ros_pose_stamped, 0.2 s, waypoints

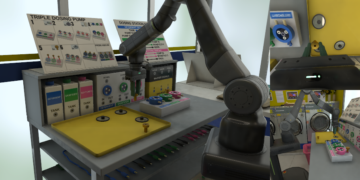R 558 -205 124, 1 1 -100, 29 96 1, 27. Base. Camera 93 826 418, 40 -88 -24, -91 -42 1
pose: {position: {x: 0.5584, y: -0.2048, z: 0.1237}, orientation: {x: 0.147, y: 0.989, z: 0.005, w: 0.002}}
gripper: {position: 0.0265}
base: {forward: 0.0000, left: 0.0000, turn_left: 0.000}

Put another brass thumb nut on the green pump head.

pose: {position: {x: 0.5442, y: -0.2599, z: 0.1320}, orientation: {x: 0.064, y: 0.998, z: 0.004, w: -0.001}}
gripper: {position: 0.0142}
base: {forward: -0.0001, left: -0.0001, turn_left: 0.000}
